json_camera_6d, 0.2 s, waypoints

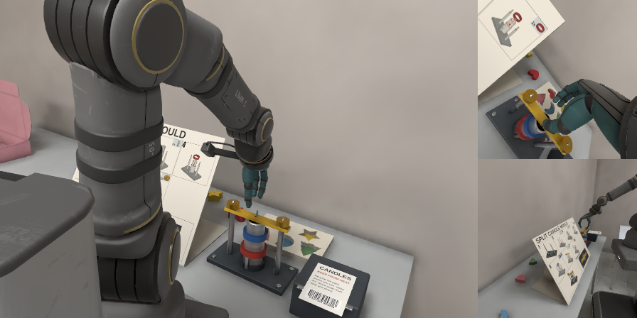R 29 81 736, -7 93 36, 36 -31 88, 36, tips 12 15 104, 17 64 105, 4 64 105. Base. Camera 1313, 7 -93 -36
{"arm": {"position": [0.029, 0.081, 0.736], "rotation": [-0.932, -0.193, 0.307, 0.355, -0.311, 0.882], "gripper": 0.036, "thumb": [0.012, 0.015, 0.104], "index": [0.017, 0.064, 0.105], "middle": [0.004, 0.064, 0.105]}, "base": [0.000, 0.000, 0.000]}

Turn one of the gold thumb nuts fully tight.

{"arm": {"position": [0.046, 0.086, 0.726], "rotation": [-0.986, -0.115, 0.121, 0.154, -0.341, 0.927], "gripper": 0.036, "thumb": [0.012, 0.014, 0.104], "index": [0.017, 0.064, 0.105], "middle": [0.004, 0.064, 0.105]}, "base": [0.000, 0.000, 0.000]}
